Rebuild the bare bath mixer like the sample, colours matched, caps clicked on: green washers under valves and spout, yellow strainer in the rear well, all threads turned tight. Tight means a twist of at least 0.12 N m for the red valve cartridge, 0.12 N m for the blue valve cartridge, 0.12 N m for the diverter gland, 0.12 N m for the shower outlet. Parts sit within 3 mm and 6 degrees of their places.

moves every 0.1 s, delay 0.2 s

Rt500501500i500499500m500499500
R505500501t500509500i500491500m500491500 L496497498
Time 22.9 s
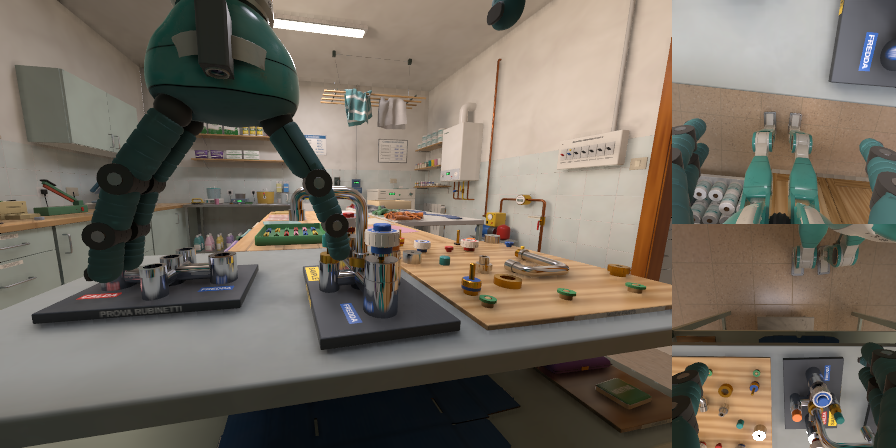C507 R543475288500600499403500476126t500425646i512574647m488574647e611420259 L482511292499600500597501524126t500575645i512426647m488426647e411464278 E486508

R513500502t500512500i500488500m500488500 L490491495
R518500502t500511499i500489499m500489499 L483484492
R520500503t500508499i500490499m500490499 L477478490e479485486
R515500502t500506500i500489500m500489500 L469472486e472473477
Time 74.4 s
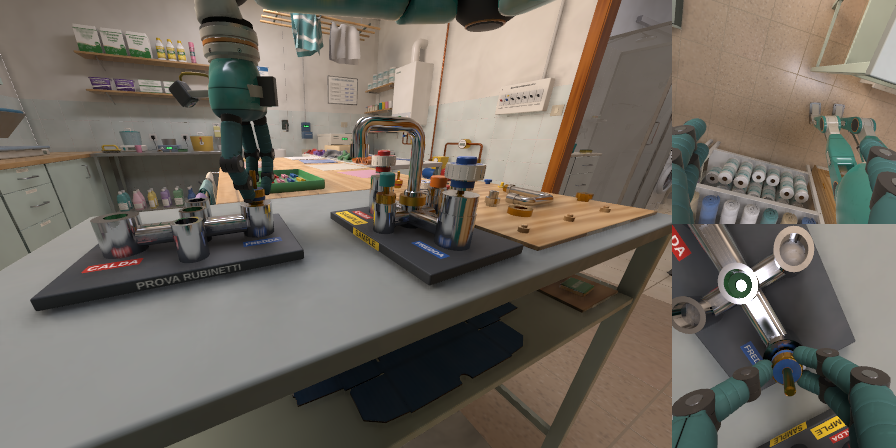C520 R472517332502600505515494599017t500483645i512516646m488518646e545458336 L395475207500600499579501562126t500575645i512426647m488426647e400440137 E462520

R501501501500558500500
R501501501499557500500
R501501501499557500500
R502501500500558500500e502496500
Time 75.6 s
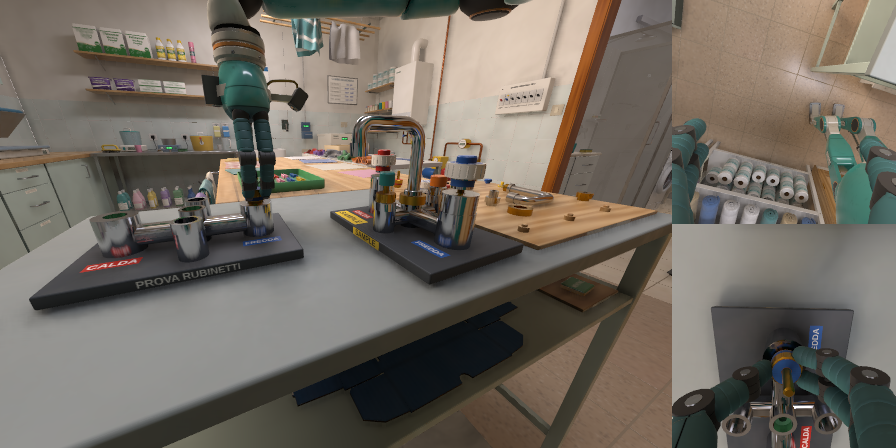C520 R472517334501600495537495407017t500483645i512516646m488518646e546455336 L395474207500600499579501562126t500575645i512426647m488426647e400440137 E462520

R501501498500558500500
R501501498499558501500e505493499
R501501498499557501500
R500501498499544500500
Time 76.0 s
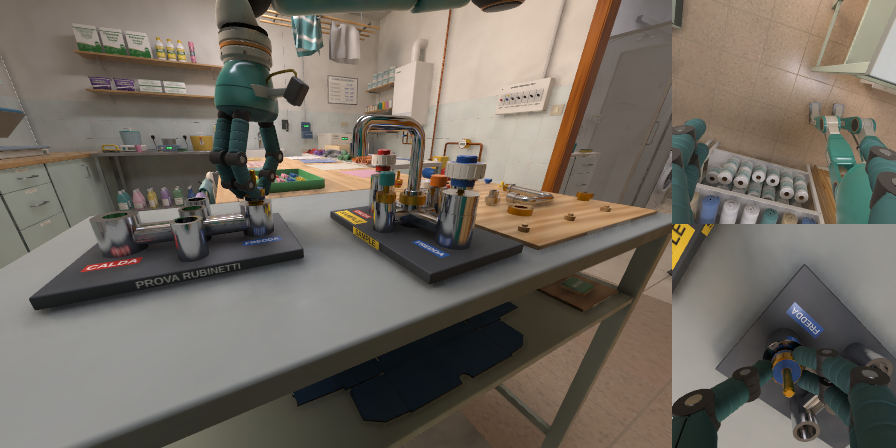C520 R473517333497600497453496412017t500483645i512516646m488518646e549453336 L395474207500600499579501562126t500575645i512426647m488426647e400440137 E462520

R500501499500522500500
hold
hold
hold
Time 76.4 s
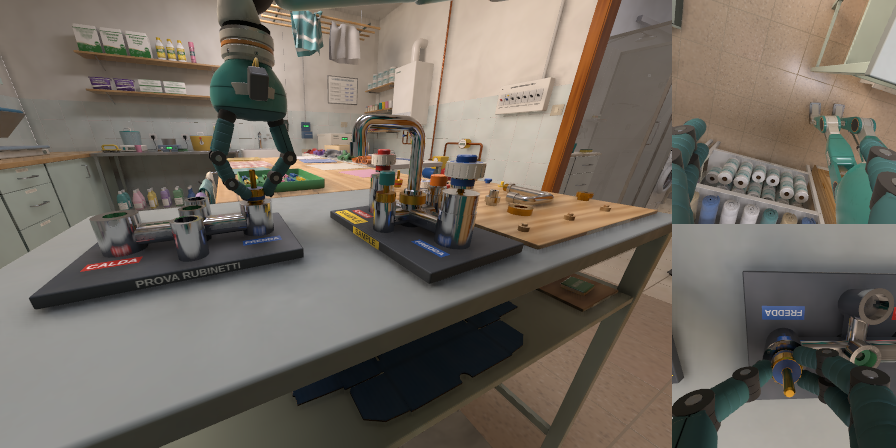C520 R473517333495600499411495455017t500483645i512516646m488518646e550451336 L395474207500600499579501562126t500575645i512426647m488426647e400440137 E462520

Rt500510496i500492497m500491497
Rt500501500i500499500m500499500
Rt500499500i500501500m500501500
Rt500498500i500503500m500502500
Rt500497500i500504500m500503500
Rt500497500m500503500
hold
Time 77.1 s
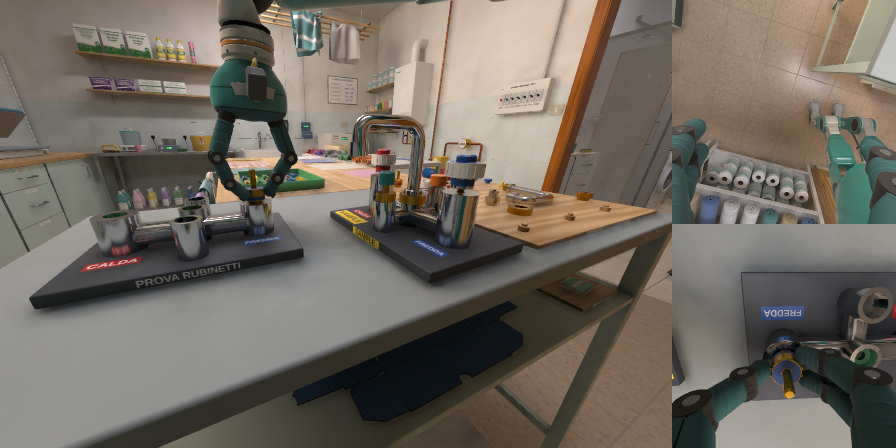C520 R473517333495600499410495456022t500480645i512518647m488520646e550451336 L395474207500600499579501562126t500575645i512426647m488426647e400440137 E462520

Rt500498500i500503500m500501500
hold
Rt500499500
R500500500500487500500t500499500
R499500500500463499500
R499500501500447499500
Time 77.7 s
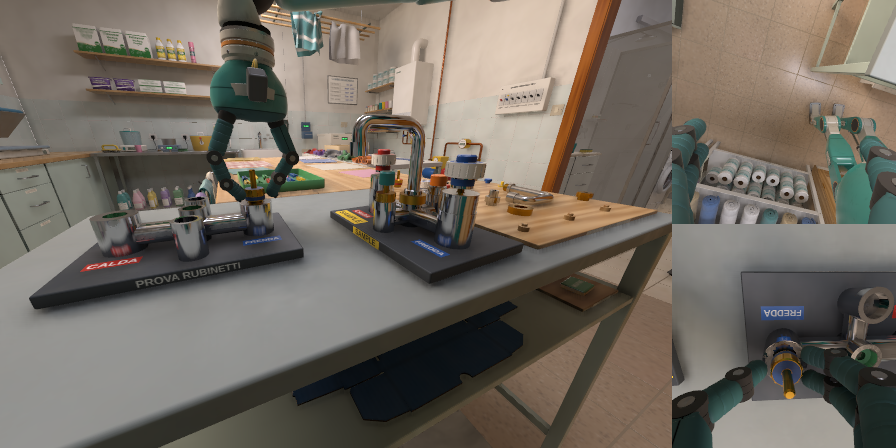C520 R473517333495600499411495455029t500477645i512523647m488523646e550451336 L395474207500600499579501562126t500575645i512426647m488426647e400440137 E462520

R499500501501443499500
R499500501501442499500e494502500
R499500500501442499500
R499500500501442500500
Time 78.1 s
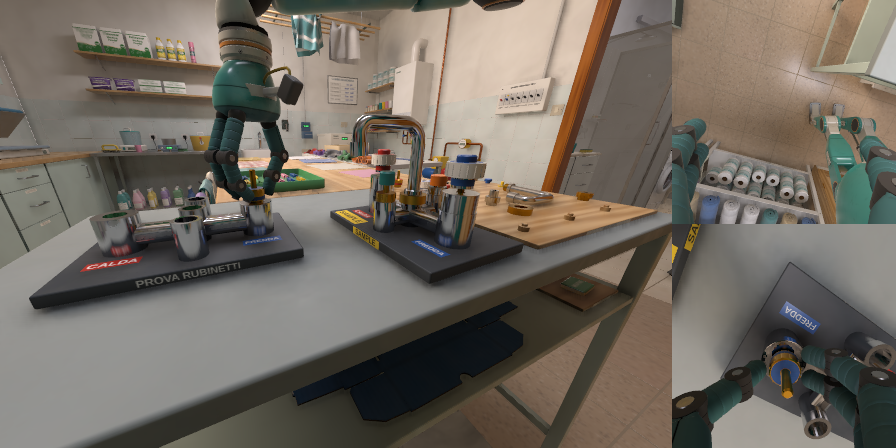C520 R472517333497600496459496409030t500476645i512523647m488523646e549453336 L395474207500600499579501562126t500575645i512426647m488426647e400440137 E462520

R499501500502442500500
R499501500502441500500
R499500499501441499500e495502500
R499500499500442499500
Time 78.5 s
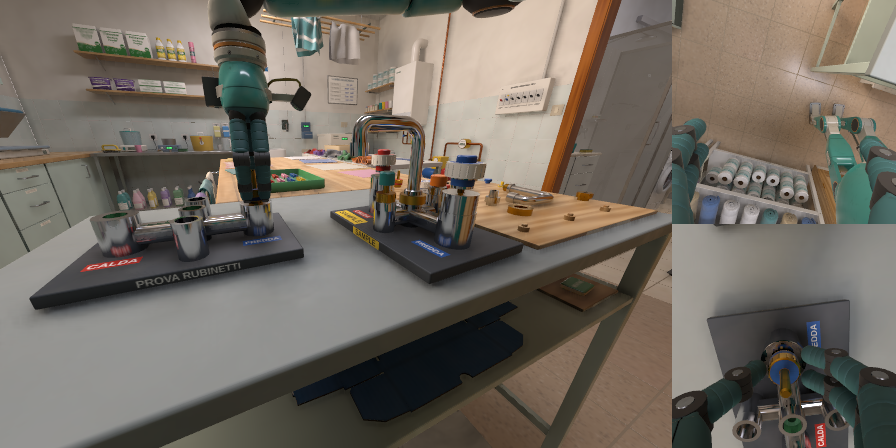C520 R472518333501600497544497410030t500476645i512523647m488523646e546455336 L395474207500600499579501562126t500575645i512426647m488426647e400440137 E462520

R500500499500442500500
R500500499500442500500e501501500
R500500499501442500500
R500500499501442500500
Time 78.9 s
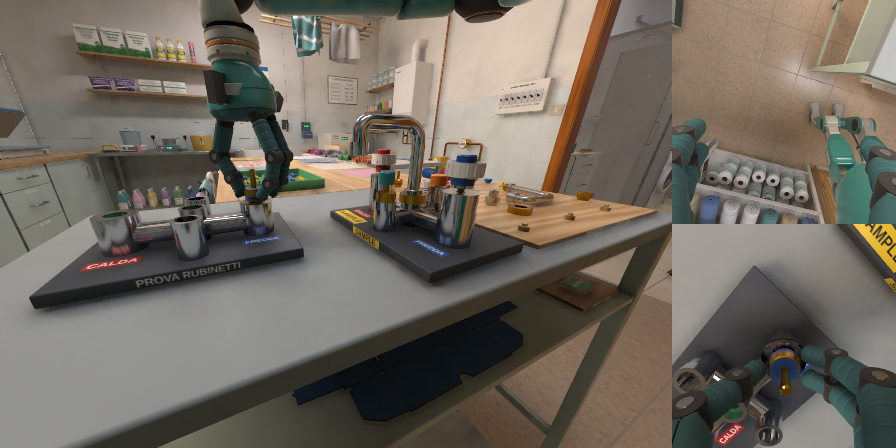C520 R472517333503600499597497477030t500476645i512523647m488523646e545456336 L395474207500600499579501562126t500575645i512426647m488426647e400440137 E462520

R500501499500441500500
R501500500500441500500
R501500500501442500500e504499500
R501500500501442500500
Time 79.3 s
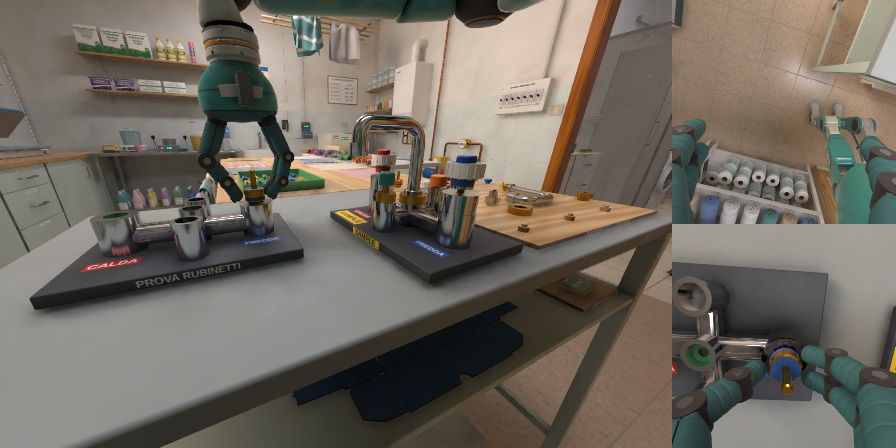C520 R472518333503600502586496551030t500476645i512523647m488523646e545458337 L395474207500600499579501562126t500575645i512426647m488426647e400440137 E462520

R501499500500442500500
R501501500500442499500
R501500500501442500500
R501500500501442500500
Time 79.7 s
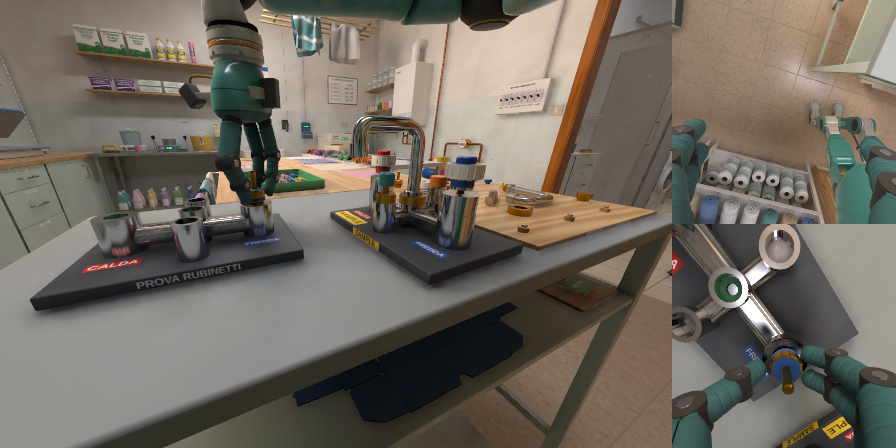C520 R472518333500600503505497600030t500476645i512523647m488523646e547458337 L395474207500600499579501562126t500575645i512426647m488426647e400440137 E462520

R501500500501442500500e503500500
R500500501500441499500
R500499501500441499500
R500500501500455500500
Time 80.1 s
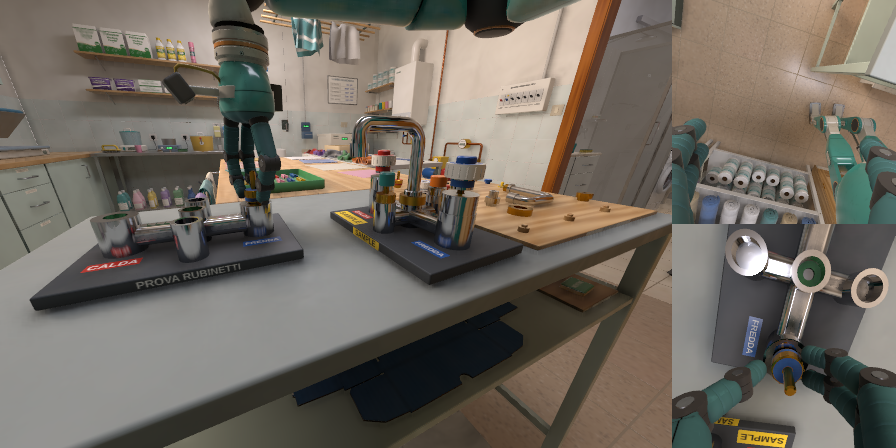C520 R473518332497600503427496568030t500476645i512523647m488523646e549459337 L395474207500600499579501562126t500575645i512426647m488426647e400440137 E462520

R500500501500478500500
hold
hold
Rt500504500i500496500m500496500
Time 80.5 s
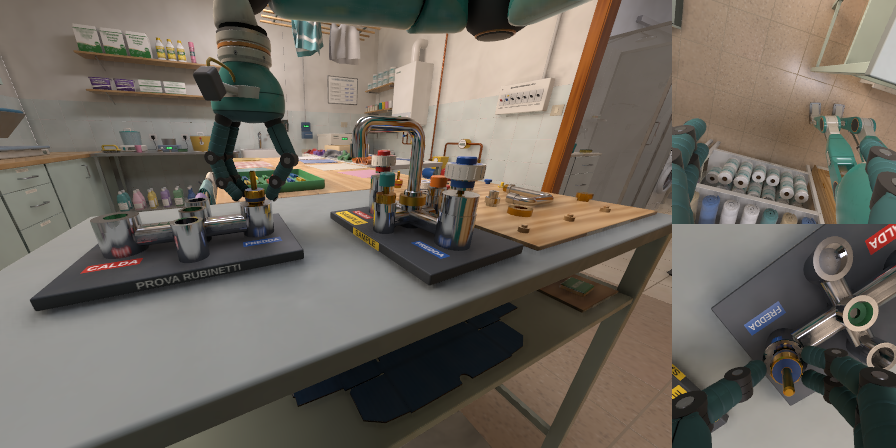C520 R473518333497600500401497511030t500476645i512523647m488523646e549461337 L395475207500600499579501562126t500575645i512426647m488426647e400440137 E462520

Rt500505500i500495500
Rt500505500i500495500m500495500
Rt500505500i500495500m500495500
Rt500500501i500495500m500500501
